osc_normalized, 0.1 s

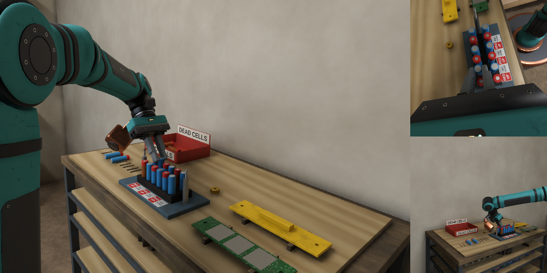R 585 -45 98, -40 -49 -78, -78 62 1, 17. Base. Camera -169 -297 377, 95 16 -26, 18 -98 5

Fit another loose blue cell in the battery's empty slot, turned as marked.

[0.000, -0.001, -0.007, 0.000, 0.000, 0.000, 0.87, 0.000, 0.000, 0.000]
